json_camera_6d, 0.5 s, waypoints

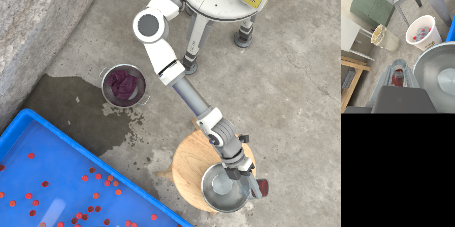R 253 247 879, 47 80 38, -65 2 76, 31. Camera 1438, -1 -15 -99
{"arm": {"position": [0.253, 0.247, 0.879], "rotation": [-0.600, 0.600, -0.529, -0.649, 0.023, 0.761], "gripper": 0.031}}

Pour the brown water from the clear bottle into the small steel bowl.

{"arm": {"position": [0.258, 0.255, 0.900], "rotation": [-0.702, 0.603, -0.380, -0.485, -0.013, 0.875], "gripper": 0.026}}
